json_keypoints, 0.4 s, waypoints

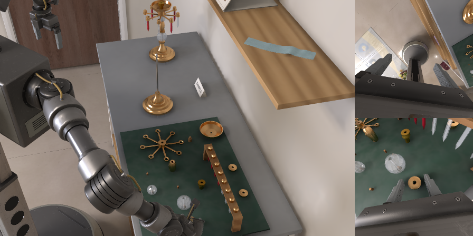R 187 -693 27, 68 23 -70, 32 -95 0, 53. L 368 120 364, 0 0 -100, 0 -100 0, 110. Base. Camera -570 -1138 1312, 61 41 -68, 57 -82 1
{"right": {"points": [105.7, -720.6, 110.7, 175.3, -658.5, 27.0, 198.9, -727.1, 27.1]}, "left": {"points": [367.5, 120.0, 484.2, 367.6, 55.0, 364.3, 367.4, 185.0, 364.2]}, "base": [0.0, 0.0, 0.000]}

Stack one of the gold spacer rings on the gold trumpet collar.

{"right": {"points": [107.5, -720.0, 110.3, 183.5, -677.0, 26.4, 194.0, -707.8, 26.5]}, "left": {"points": [367.6, 120.1, 484.4, 367.7, 55.0, 364.5, 367.5, 185.0, 364.4]}}
